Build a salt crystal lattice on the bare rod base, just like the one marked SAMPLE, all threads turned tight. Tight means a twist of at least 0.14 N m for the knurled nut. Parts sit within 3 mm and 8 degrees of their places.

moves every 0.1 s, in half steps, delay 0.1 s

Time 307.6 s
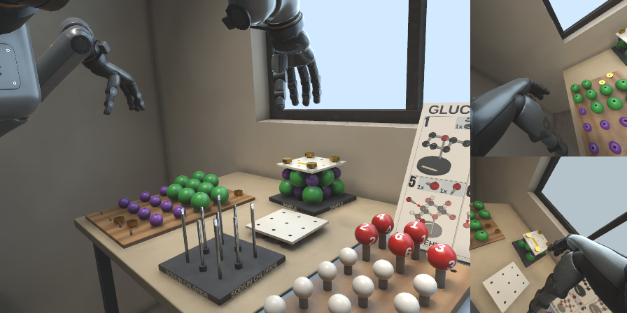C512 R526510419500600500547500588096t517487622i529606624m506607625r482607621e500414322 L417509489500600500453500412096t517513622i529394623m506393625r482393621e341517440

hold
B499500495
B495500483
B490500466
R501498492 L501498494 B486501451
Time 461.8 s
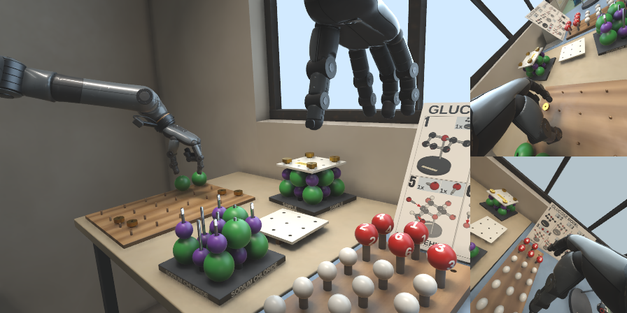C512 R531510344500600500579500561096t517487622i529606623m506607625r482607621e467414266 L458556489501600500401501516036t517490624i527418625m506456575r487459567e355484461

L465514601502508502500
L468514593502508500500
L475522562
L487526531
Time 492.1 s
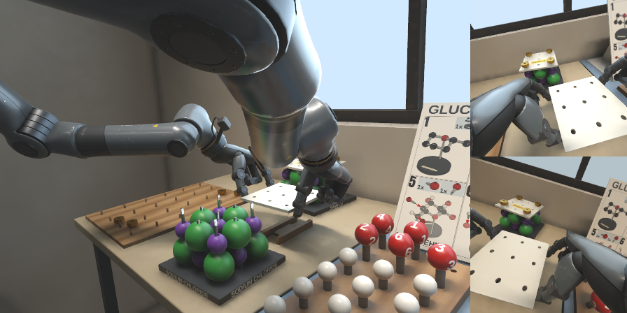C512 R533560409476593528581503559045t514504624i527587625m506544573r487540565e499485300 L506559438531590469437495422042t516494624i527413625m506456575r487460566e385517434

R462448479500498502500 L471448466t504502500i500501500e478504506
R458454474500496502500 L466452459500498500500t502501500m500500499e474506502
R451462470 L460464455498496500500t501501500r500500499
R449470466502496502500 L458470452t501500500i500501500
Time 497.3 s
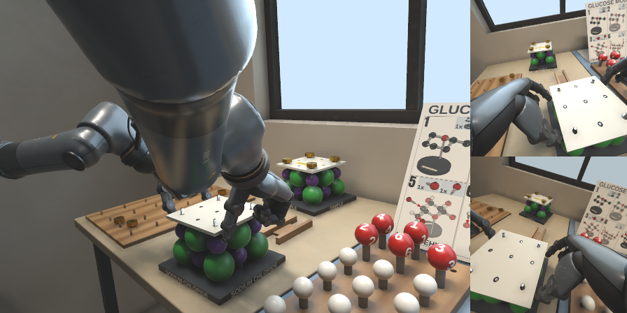C512 R501557377472593525578506563046t517503624i527587625m506544573r487540565e490476267 L471556407532589469441493420043t516494623i527414625m506456573r487460566e354526428

R513454485 L487454513
R507464491m500500501 L491464509
R502484498
hold
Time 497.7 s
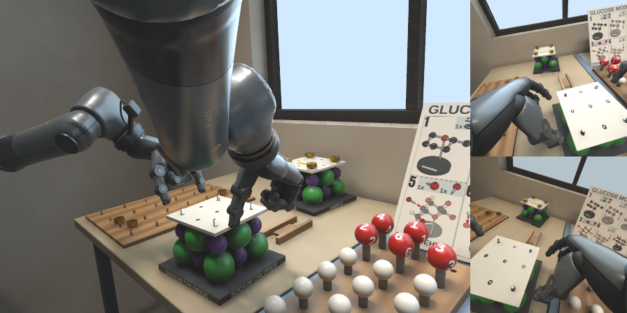C512 R504549375473593526578505563047t517503624i527590625m506544575r487540566e490469264 L468549410532589469441493420047t517497623i527410625m506456575r487460566e352524430

L500500500
R502492498 L498490502
R504478496 L496478504
R505460493 L493462507
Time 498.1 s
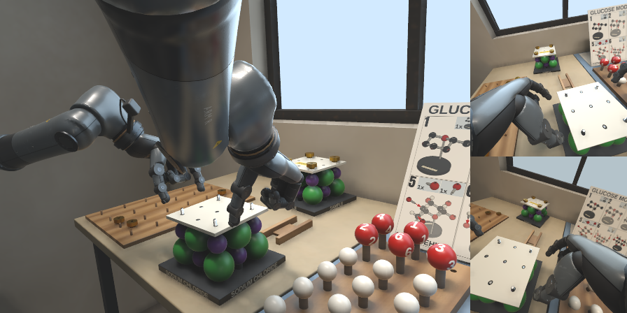C512 R504549374473593525578506563047t517503624i527590625m506544575r487540566e490468264 L468548410532590469441493420047t517497623i527410625m506456575r487460566e352524430

R507448493 L491450509
R507452493 L491452507
R505464493 L492464505
R504480496 L496480504
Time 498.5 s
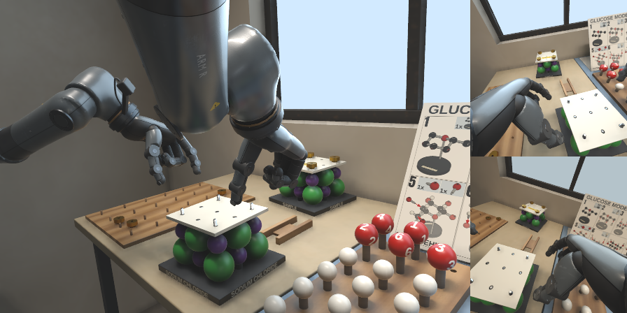C512 R505539373473593526578505563047t517503624i527590625m506544575r487540566e489461262 L466539412532589469441493420047t517497623i527410625m506456575r487460566e353523432

hold
hold
hold
hold
hold
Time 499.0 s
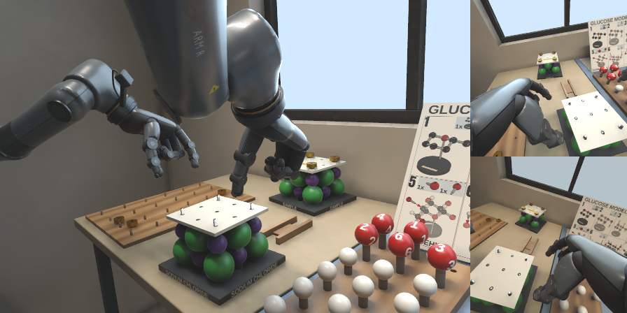C512 R506537373473593525578506563047t517503624i527590625m506544575r487540566e488459261 L465536412532590469441493420047t517497623i527410625m506456575r487460566e353523432

L502498498
hold
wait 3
Lt500503500i500497500m500500506
Lt500508500i501492500m500495524
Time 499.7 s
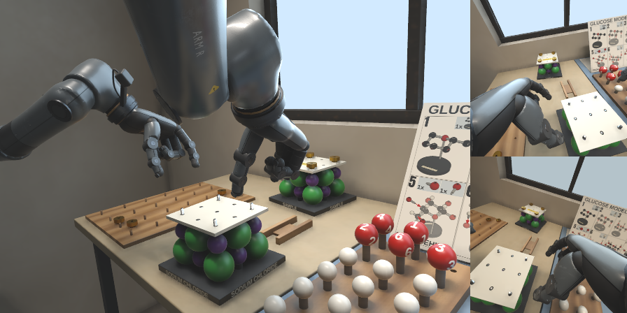C512 R506537373473593525578506563047t517503624i527590625m506544575r487540566e488459261 L466536412532590469441493420047t517497623i527410625m506456575r487460566e354523432

Lt500513499i501486499m500471543
Lt500513498i501487498m500447540
Lm500448523
Lt500504499m500464506
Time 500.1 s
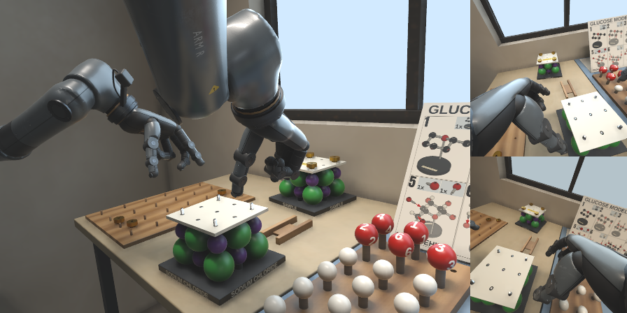C512 R506537373473593525578506563047t517503624i527590625m506544575r487540566e488459261 L466536412532590469441493420087t517511622i529395624m506419623r487460566e354523432

Lm500483500
hold
Lm500497500
hold
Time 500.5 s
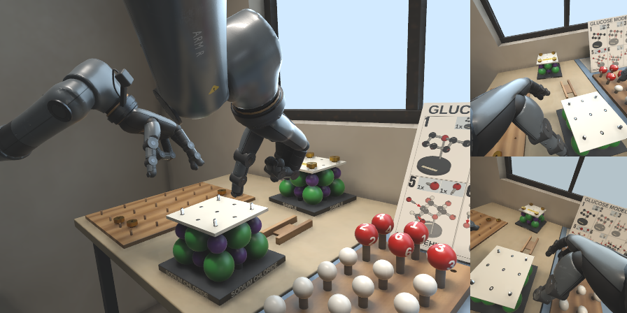C512 R506537373473593525578506563047t517503624i527590625m506544575r487540566e488459261 L466536412532590469441493420096t517513622i529397624m506393624r487460566e354523432

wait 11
R514492481496506496500 L500484504t500491502i500501500m500502500
R531484461492512495500t500503500i500497500 L503472512t500486502i499507500m500508500
R542480448489516493500 L513486537504502504500t500483501i499510500m500512500e516484523
R549476439487518489500i500497500 L524512562509504509500t500487500i499509499m500512500e517478531
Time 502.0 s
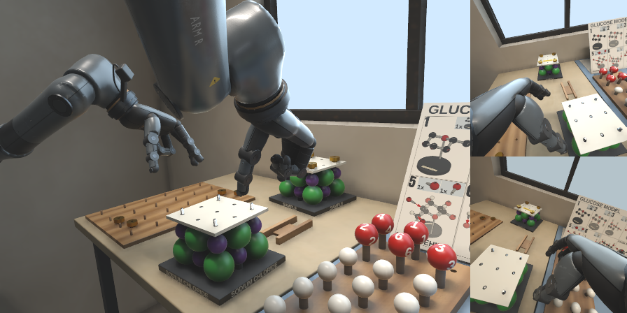C512 R509535369476594524580506559046t517504624i527589625m506544575r487540566e486456259 L466533413532589469441493420091t517505623i528400625m506396625r487460566e355522433

R558472431483520489500t500502500i500497500 L529528582511504509500t500489500i499509499m500512500e517478531
R564470426481524488500t500502500i500497500 L532538588513504509500t500488500i499512500m500512500e514480527
R565470422481524488500 L532540590513504509500t500489500i499513500m500512500e518480524
R565470420481524488500t500499500i500501500 L530538590511504509500t500493500i499513500m500512500e522478524
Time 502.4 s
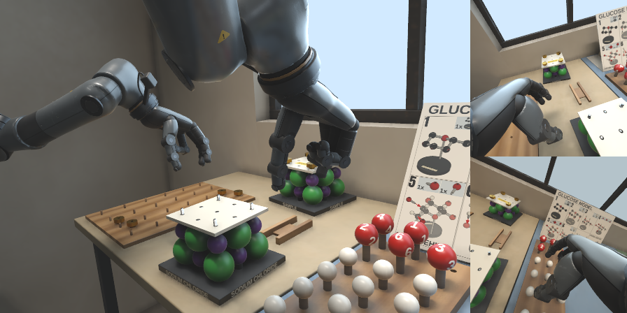C512 R522530354487598516589505546041t517506624i527585625m506544575r487540566e481447255 L472538429524594475439495421060t517489624i527414625m506412625r487460566e359518439

R563470422481524488500i500500499m500500499 L530540590511504509500i500505500m500511500
R558474429483522489500t500499500m500501500 L532540590513504509500t500498500i500504500m500505500
R545480446487516491500t500499500m500501500 L532540588513504509500t500498500m500503500
R531486465491512493500t500500499m500500499 L532540588513504509500t500501500i500501500
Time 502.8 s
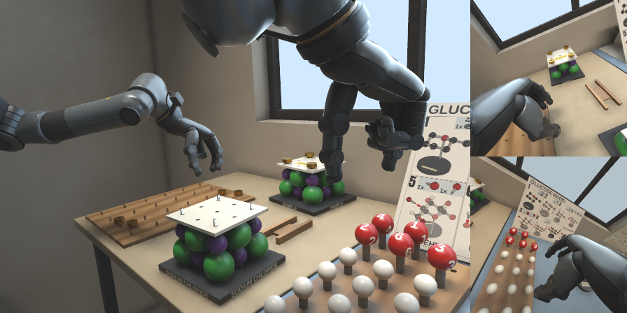C512 R535524337497600504596502529042t517506624i527584625m506544574r487540566e476441252 L478547449516597482436496423041t517482624i526424625m506425625r487460566e364513444

R515494483t500502500i500500501m500499500 L532540588513504509500t500501500i500501500r500500499
Rt500499500i500499501 L532540588513504509500t500499500r500500501
R500500498498500500500t500499500i500498500 L532542588513504509500r500500499
Ri500498500m500500499r500500499 L532540586513504509500e555476505
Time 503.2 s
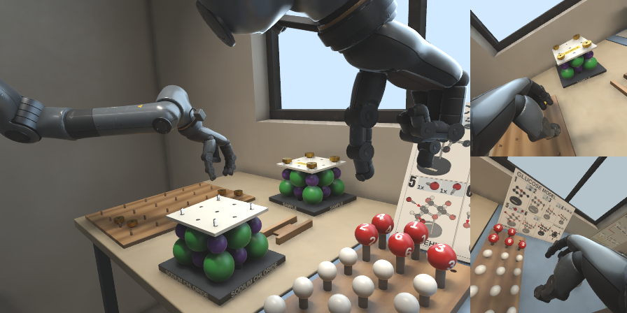C512 R540522332500600501597500524041t517507624i527584625m506544574r487540566e475440251 L484556468508599490434498425040t517482624i526426625m506426625r487460566e373510446

L529538582513504509500t500499500r500500501
Rt500501500i500501500m500500501r500500501 L526536572513504509500r500500501
Ri500500499m500500501r500500501 L518536549
Ri500499500m500501500r500501500 L508534523504502502500
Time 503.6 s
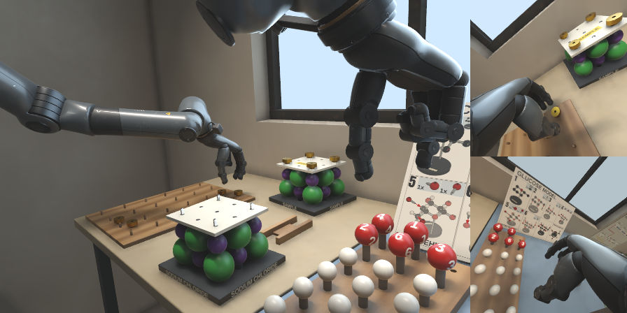C512 R540522332500600500597500524041t517506624i527583625m506543574r487540566e475440252 L490564486501600498432499427038t517481624i526426625m506426625r487460567e386505446

Ri500499500m500500499r500500499 L503522506
Rt500499500i500501500m500500501r500500501
Rt500502500i500502500m500500501r500500501 L500500498
Rr500500501
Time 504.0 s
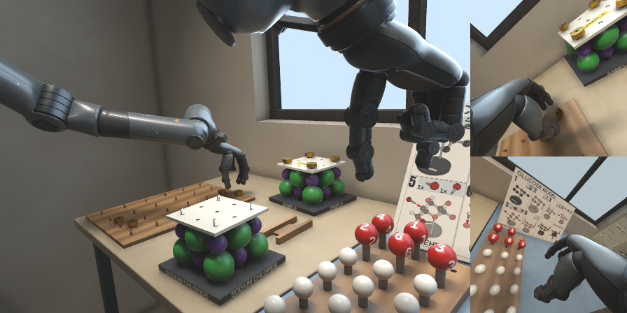C512 R540522332500600500597500524040t517506624i527582625m506544574r487540566e475440252 L492569489500600500431499427038t517481624i526426625m506426625r487460567e390505445

hold
L502504498
L504506498
L506506495
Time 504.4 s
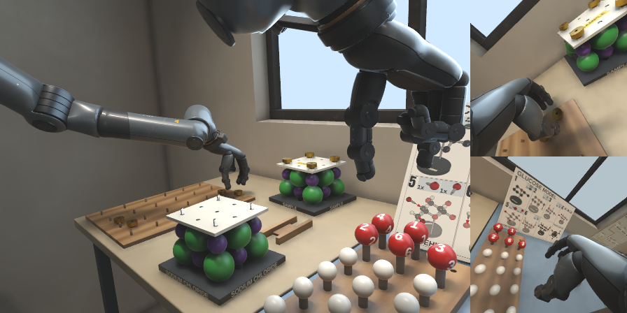C512 R540522332500600500597500524040t517508624i527584625m506544575r487540567e475440252 L492569489500600500431500427038t517481624i526426625m506426625r487460567e390505444

L506506497
L508508497502498498500
L506508497
L502508498
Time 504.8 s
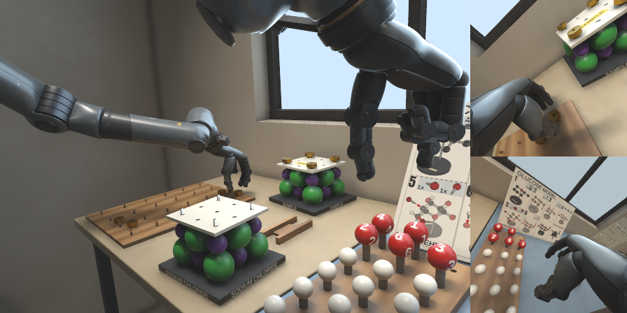C512 R540522332500600500597500524040t517508624i527584625m506544575r487540567e475440252 L493571488501600500432501427038t517481624i526426625m506426625r487460567e392505443

L500508498
L500510500
L500512500
L500510500
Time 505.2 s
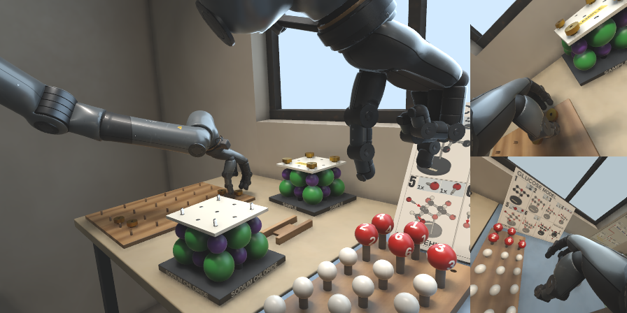C512 R540522332500600500597500524040t517508624i527584625m506544575r487540567e475440252 L493573488501600500432501427038t517481624i526426625m506426625r487460567e392506442

L500510500
L500510500
L500510500
L500510500
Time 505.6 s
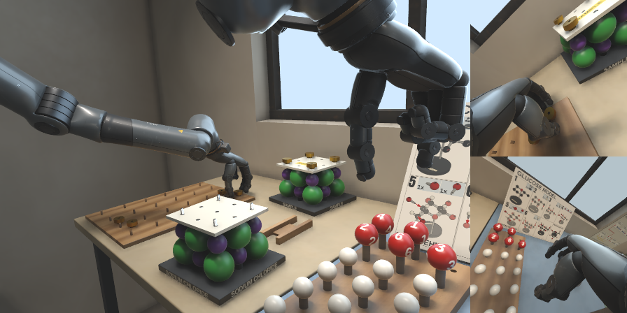C512 R540522332500600500597500524040t517508624i527584625m506544575r487540567e475440252 L493575488501600500432501427038t517481624i526426625m506426625r487460567e393506441

L500500500
Lt500499500
hold
hold
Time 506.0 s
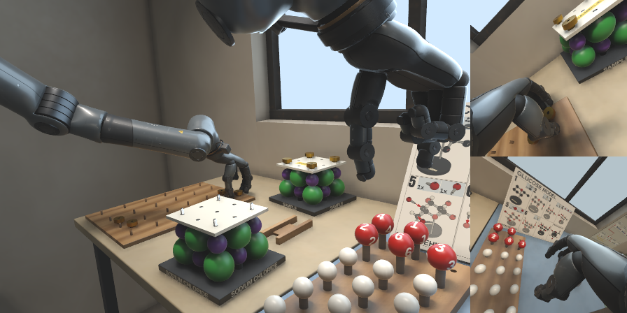C512 R540522332500600500597500524040t517508624i527584625m506544575r487540567e475440252 L494576488501600500432501427038t517481624i526426625m506426625r487460567e393506441

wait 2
Lt500499500m500501500
Lt500495500i500505500m500505500
L500498500
Lt500495500i500505500m500505500
Lt500495500i500505500m500505500
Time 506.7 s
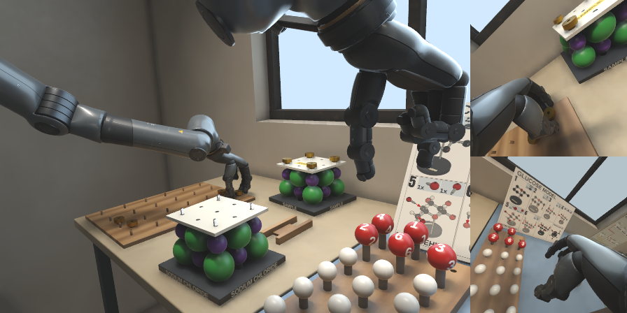C512 R540522332500600500597500524040t517508624i527584625m506544575r487540567e475440251 L494575488501600500432501427029t517476624i526431625m506430625r487460567e393506441

L500500500t500496500i500505500m500505500
Lt500496500i500505500m500505500
Lt500496500i500505500m500505500
Lt500497499i500501499m500501499
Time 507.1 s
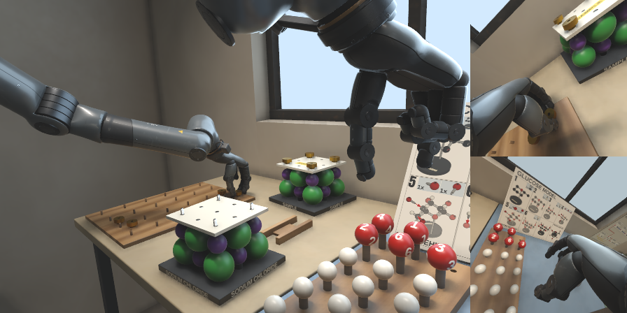C512 R540522332500600500597500524040t517508624i527584625m506544575r487540567e475440252 L494575488501600500432501427021t517473624i525435625m506435625r487460567e393506441

Lt501493498i500502499m500502498r500500498
Lt501489497i500503499m500504498r500500497
Li500504499r500500497
Li500506499m500505499r500500497
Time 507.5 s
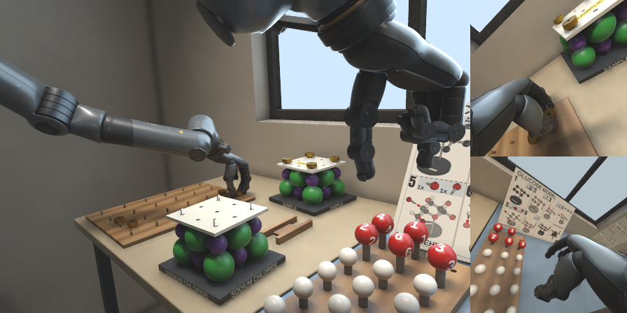C512 R540522332500600500597500524040t517508624i527584625m506544575r487540567e475440252 L494575488501600500432501427019t517471623i525435625m506435624r487460564e393506441

Lm500506498r500500497
Lr500500497
Lm500505498r500500497
hold
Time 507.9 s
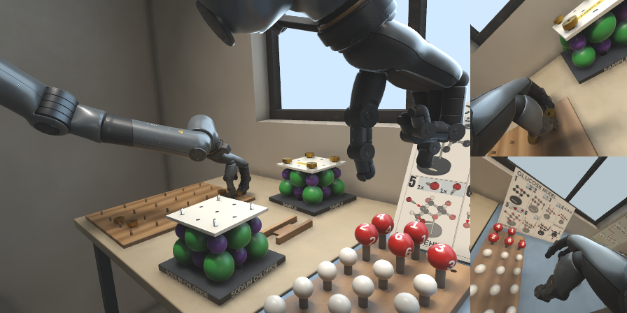C512 R540522332500600500597500524040t517508624i527584625m506544575r487540567e475440252 L494575488501600500432501427018t517471623i525436625m506436625r487460561e393506441

Lr500499497
hold
hold
L500488500r500499499
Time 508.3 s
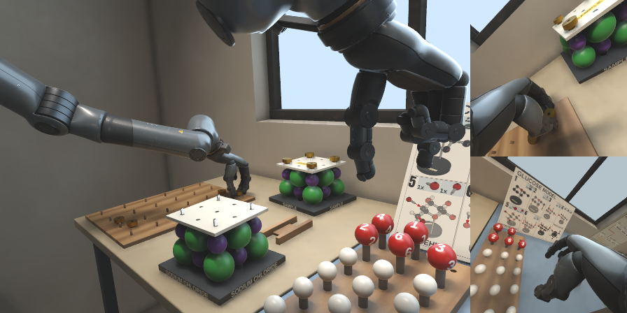C512 R540522332500600500597500524040t517508624i527584625m506544575r487540567e475440252 L494575488501600500432501427018t517471623i525436625m506436625r487459558e393506441

L500472498
L502460478
L504456449
L505458423500498502500
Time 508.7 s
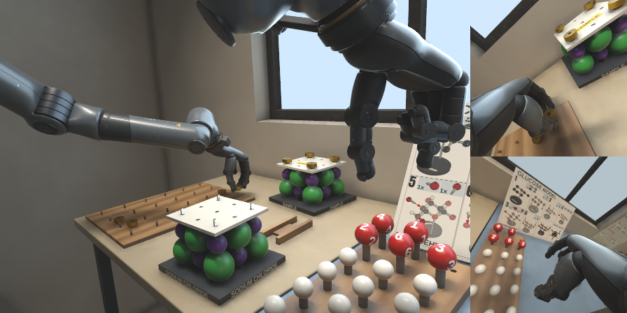C512 R540522332500600500597500524040t517508624i527584625m506544575r487540567e475440252 L494569485501600500432501427018t517471623i525436625m506436625r487458557e391506443

L508464407500496502500
L509472399498496502500
L509474399498496502500e503514486
L509474399500496500500e509512485
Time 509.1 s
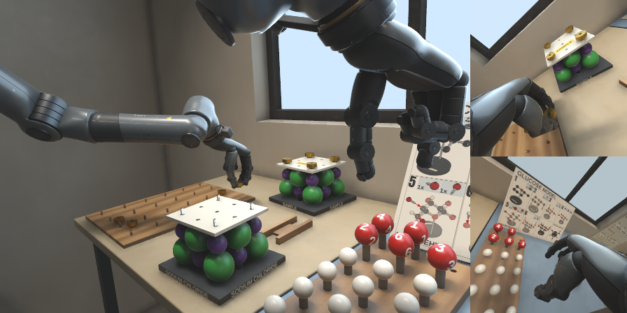C512 R540522332500600500597500524040t517508624i527584625m506544575r487540567e475440252 L496562465500600500434500425018t517471623i525436625m506436624r487458557e388509441

L509474399500496500500
L509474399498496502500
L509472401498496502500
L509472399
